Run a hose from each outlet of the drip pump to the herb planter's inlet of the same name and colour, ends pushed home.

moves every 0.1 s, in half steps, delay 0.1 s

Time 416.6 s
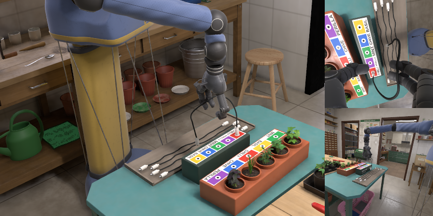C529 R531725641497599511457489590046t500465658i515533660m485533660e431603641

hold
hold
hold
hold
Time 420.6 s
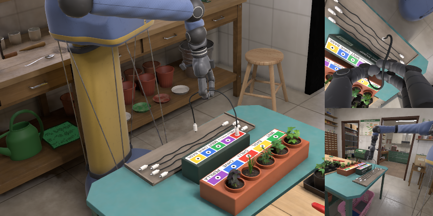C529 R528723668514599496525501597000t500492659i515503660m485503660e419607638

R482498532499508498500
R464500559498514494500
R457500570495518493500
R457500570495518493500e487504498
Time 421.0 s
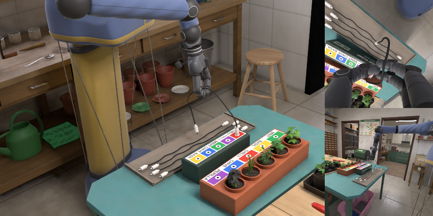C529 R522723678516598493534501594000t500492659i515503660m485503660e416608638

R459500570496518495500e493500498
R459500570496516495500e504504501
R461500569496516495500e508506499
R459504570498518494500e518504502
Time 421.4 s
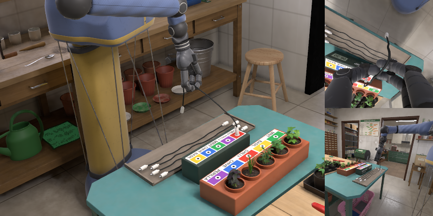C529 R513724692520597487546502589000t500492659i515503660m485502660e418608638

R460514567498518494500
R463524562496518495500
R468542554496518495500
R475554543496516495500
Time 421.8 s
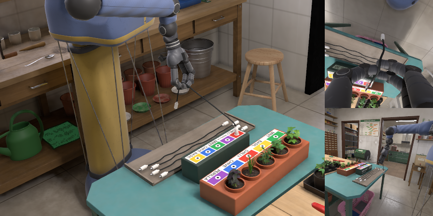C529 R506730704522596482558502582000t500492659i515503660m485503660e427611639

R484566527496514495500e535548503
R492572513497512497500e520550503
R498576505499510496500e513552500
R499576503499508496500
